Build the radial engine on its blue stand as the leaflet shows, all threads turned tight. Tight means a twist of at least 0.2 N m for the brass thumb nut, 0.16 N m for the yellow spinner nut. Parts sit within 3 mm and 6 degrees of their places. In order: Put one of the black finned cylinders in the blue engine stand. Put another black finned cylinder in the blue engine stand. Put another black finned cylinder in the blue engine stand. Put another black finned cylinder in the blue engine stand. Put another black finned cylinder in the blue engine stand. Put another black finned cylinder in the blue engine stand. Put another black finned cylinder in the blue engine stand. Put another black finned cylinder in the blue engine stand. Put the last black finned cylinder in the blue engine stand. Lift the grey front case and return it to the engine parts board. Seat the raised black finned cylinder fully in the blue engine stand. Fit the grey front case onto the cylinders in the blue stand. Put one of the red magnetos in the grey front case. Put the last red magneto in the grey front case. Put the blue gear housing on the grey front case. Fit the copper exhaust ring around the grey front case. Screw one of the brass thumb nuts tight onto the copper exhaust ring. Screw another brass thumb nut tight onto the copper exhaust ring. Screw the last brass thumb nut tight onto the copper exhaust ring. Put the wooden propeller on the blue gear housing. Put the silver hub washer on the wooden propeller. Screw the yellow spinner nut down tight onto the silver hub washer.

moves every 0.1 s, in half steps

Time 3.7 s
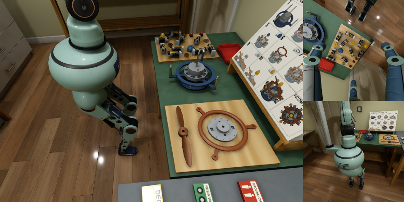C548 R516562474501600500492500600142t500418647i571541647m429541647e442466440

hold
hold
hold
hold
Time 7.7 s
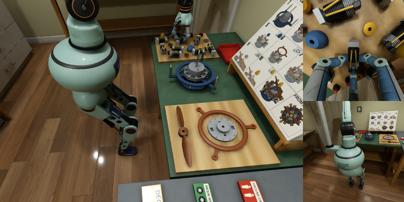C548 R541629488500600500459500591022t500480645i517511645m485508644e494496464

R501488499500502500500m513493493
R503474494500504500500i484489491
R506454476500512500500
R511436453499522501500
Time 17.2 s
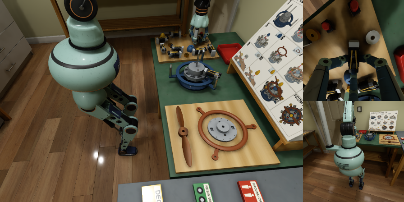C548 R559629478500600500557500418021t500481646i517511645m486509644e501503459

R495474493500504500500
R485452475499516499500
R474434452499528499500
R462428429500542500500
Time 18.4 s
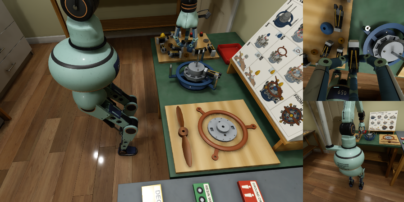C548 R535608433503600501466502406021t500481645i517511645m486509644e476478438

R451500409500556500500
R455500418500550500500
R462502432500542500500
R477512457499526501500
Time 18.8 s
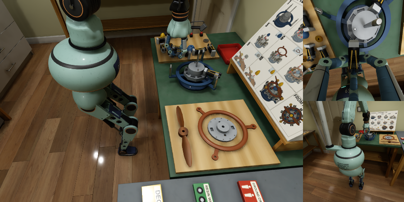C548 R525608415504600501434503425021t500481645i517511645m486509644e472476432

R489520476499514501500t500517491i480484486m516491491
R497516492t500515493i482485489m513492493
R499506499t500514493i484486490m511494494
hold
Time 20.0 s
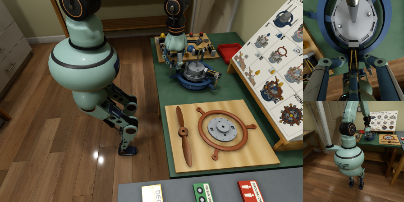C548 R523620412505600500429504430021t500481646i517510646m486509644e480481428

R503512500
hold
Ri484485490m511494495
hold
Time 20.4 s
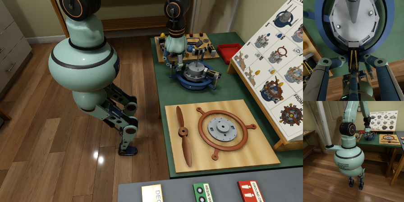C548 R524621412505600500429504430021t500481646i517510646m486509644e481482428

hold
Rt500507497i492492496m506497498
Rt500499500i499500500m500500499
Rt500498500i502501500m498501500
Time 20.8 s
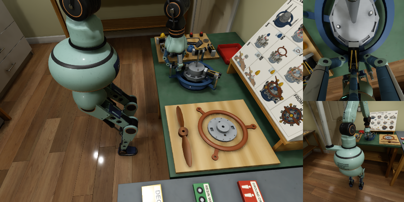C548 R524621412505600500429504430022t500480646i518511646m485509645e481482428

Rt500496500i503502500m497502500
Rt500496500i504502500m497502500
Rm497502500
Rm497502500
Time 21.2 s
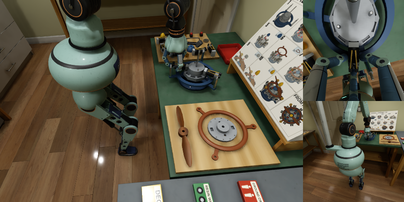C548 R524621412505600500429504430031t500475646i521513646m482511645e481482428

Rt500499500m496502501
Rt500498500i501500500m496502501
R499498501i501500500
R496498502t500499501i501500500m498501501
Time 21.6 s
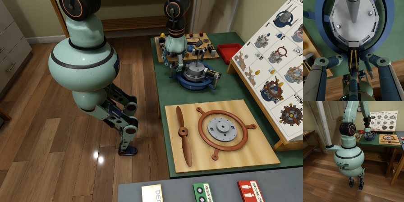C548 R523621412505600500429504430036t500473646i523514646m478513646e481482428

R493496502t500499501i501500500
R492498500
Rm499500500
hold
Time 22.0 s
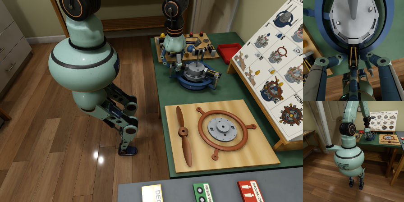C548 R522621412506600500429504430038t500472647i523514646m477514646e480481428

hold
R500484500
R500468503t500501500
R500448511500498500500
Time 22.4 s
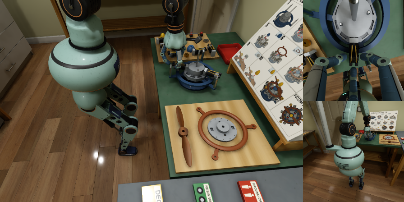C548 R522616413506600500429504430038t500473647i523514646m476514646e477479429

R498440526500494503500
R497456554499486504500
R495480582499478504500
R496500602499472504500
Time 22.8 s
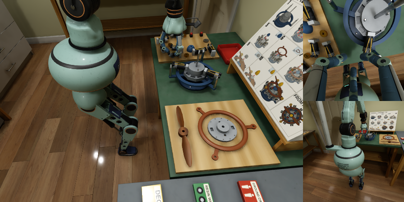C548 R521608427503600499438501421038t500473647i524514646m476514646e469475435

R495514606500472506500
R494538598502474504500
R495554582502478504500
R497552554503486503500
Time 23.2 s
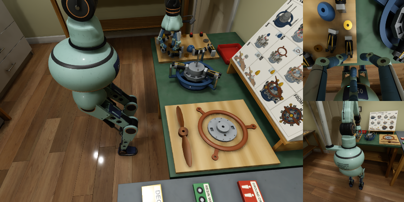C548 R520616446500600499453499412038t500473647i524514646m476514646e475478442

R500536527
R500518508501498499500
R499506501
hold
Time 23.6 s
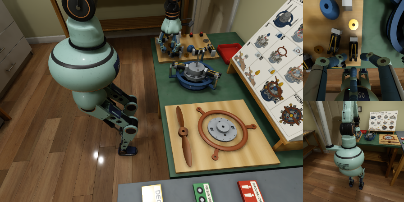C548 R520620448500600500455500411038t500473647i524514646m476514646e479480444

R500500500
hold
R500508500500502500500
R499518501501504501500
R499530501
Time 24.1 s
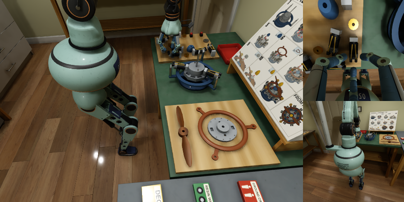C548 R520621449500600500454500411038t500473647i524514646m476514646e481481444

R500538500t500506500i496498500m505497500
R503534500m508495500
R506522500t500506500i496498500m504498500
Rt500501500i499499500m504498500
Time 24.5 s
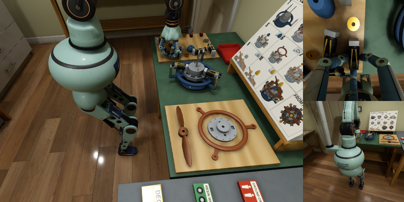C548 R521628449500600501453500412029t500478647i521512647m481511647e486485445

R501504499t500505498i495496498m505498498
R500502500t500513494i485491492m514492492
Rt500520490i476486486m522487486
Rt500521489i476485485m522487486
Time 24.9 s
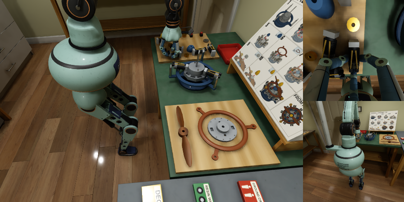C548 R521629449500600501453500412022t500481646i518511645m486509644e487486445

Rm520488488
R500498500m519488488
R501488499t500519490
R501474493
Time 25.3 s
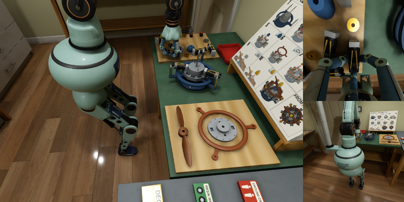C548 R521627448500600501453500412021t500481646i517511645m486508644e486485445

R500454473500494500500
R503434449500488500500
R507426425501484499500t500514493i485488491m512492493
R507426406501480499500t500515493i483487490m514491492
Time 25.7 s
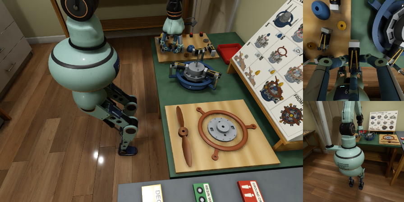C548 R522615438501600501460501408021t500481646i517511645m486508644e475478439

R507442398500478500500t500518491i480485488m517490490
R508460396499476499500t500520490i478484486m519488488
R510480398499476499500
R510494398500478497500
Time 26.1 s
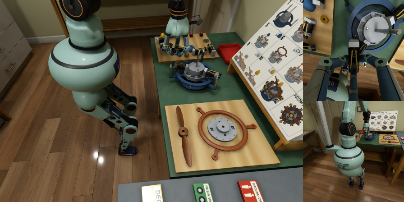C548 R523605413502600502479502402021t500481646i517511645m487508644e470475432

R508506402500480497500
R506514416499482499500
R505526445499488501500
R503536470499494501500
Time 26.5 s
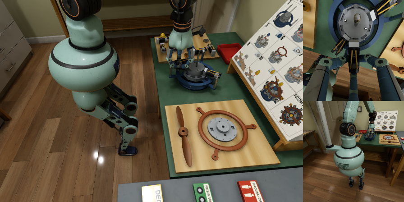C548 R524610397502600503490503401021t500481646i517511645m487508644e474479424

R502526489499496499500
R500508497t500520489i478483485
hold
hold
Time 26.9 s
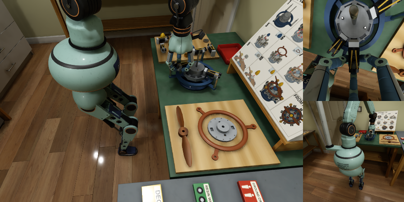C548 R524612396503600502491502400021t500481646i518511645m487508644e476480423

R500512500499502499500
R497524500
R497530500500502500500m518489489
R499530499
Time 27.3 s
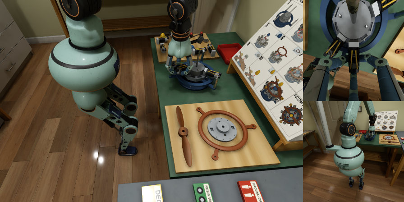C548 R524616396503600501490502401021t500481646i518511645m487508644e479482422

R500526500
R500520500
R501514501
R501510501i479482485m517488489
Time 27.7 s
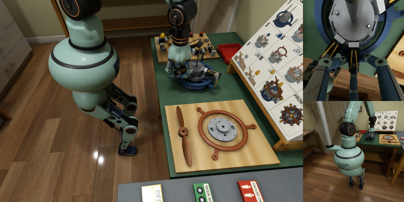C548 R524621396503600502490502401020t500481646i518511645m487508644e482484420

R501506501
hold
R500500500
hold
Rt500515493i483487490m513491493
Rt500505498i494495497m505497498
Rt500499500i501500500m499500500
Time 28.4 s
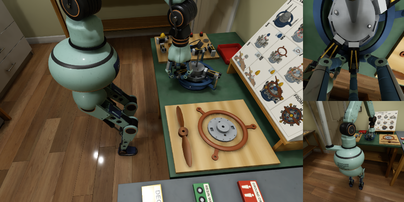C548 R524621396503600502490502401022t500480646i518511645m486508645e483485420

Rt500497500i503501500m497502500
Rt500496500i504502500m496502500
Rm497502500
Ri502501500
Rt500498500m496502501
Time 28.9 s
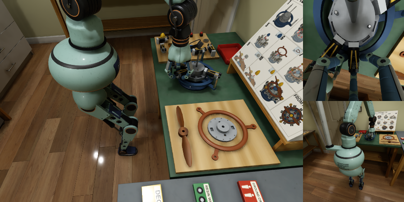C548 R524621396503600502490502401031t500476646i522513645m482511645e483485420

Rt500497500i501500501m496502501
R499500499m495502501
R496498499i501501501
R494496497m498501501
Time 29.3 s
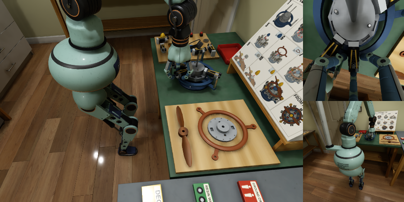C548 R524621396503600502490502401036t500473646i523513646m478512646e482485420

R493496496m499501501
hold
hold
hold
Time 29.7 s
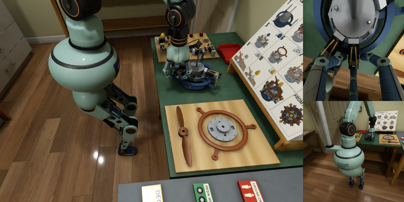C548 R523621396503600502490502401038t500473646i523514646m477514647e482484420

R500488500
R500472500
R499448504500498500500
R499434516499492501500i499499500m501499500
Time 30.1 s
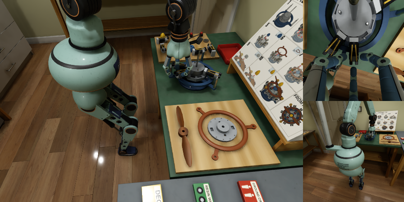C548 R523614396503600501490502400038t500473646i523514646m477514647e477481422

R500440541499476501500i500499500m500500499
R501454566499460501500i501500500m499500500
R501474591499446501500i501500500m499500500
R502492605499438501500
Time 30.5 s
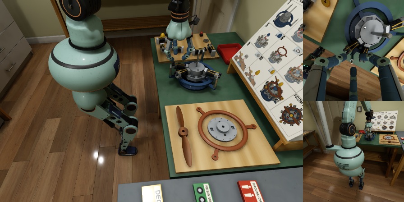C548 R523604410502600500518500402038t500473646i524513646m476513646e469475431

R502498610500434500500
R502500613500432500500
R503502612501434501500
R503506612500434503500
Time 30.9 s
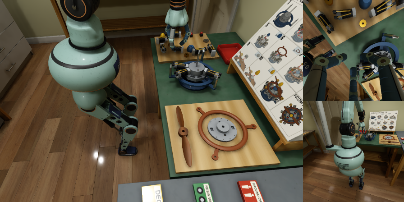C548 R524604434502600500563499422038t500473646i524513646m476513646e468474439

R502520610501434501500
R502538608501436501500
R503556595501442501500
R503564576501454501500
